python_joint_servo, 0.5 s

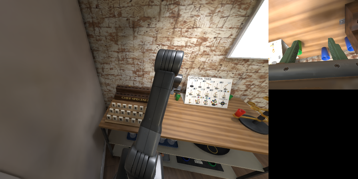R joints 17 42 75 1 44 -2, 639 -239 943, 31 -9 -95, 26 97 0, 66. Torso joints 429. Base. Head 9 36. Camera -81 14 1487, 80 12 -58, 15 -99 0
arm.servo_j([0.292, 0.736, 1.300, 0.012, 0.776, -0.039])
arm.gripper.move(0.066)
torso.move(0.429)
base.move(0.000, 0.000, 0.000)
head.move(0.149, 0.620)

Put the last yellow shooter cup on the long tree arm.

arm.servo_j([0.292, 0.736, 1.300, 0.013, 0.777, -0.041])
base.move(0.001, 0.057, 0.000)
